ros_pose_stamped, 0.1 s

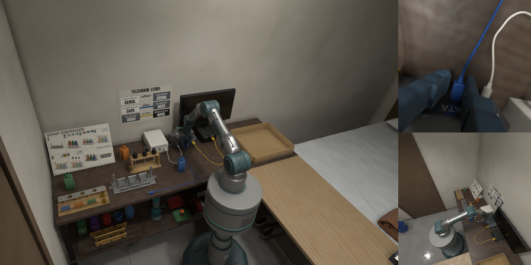R 685 -50 47, 2 15 -99, 14 98 15, 22. Base. Camera -752 920 1454, 64 -50 -59, -55 -83 10
pose: {position: {x: 0.6847, y: -0.0504, z: 0.0471}, orientation: {x: 0.072, y: 0.995, z: 0.074, w: 0.004}}
gripper: {position: 0.0223}
base: {forward: 0.0000, left: 0.0000, turn_left: 0.000}

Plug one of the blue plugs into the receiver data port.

pose: {position: {x: 0.6840, y: -0.0495, z: 0.0486}, orientation: {x: 0.073, y: 0.995, z: 0.074, w: 0.004}}
gripper: {position: 0.0292}
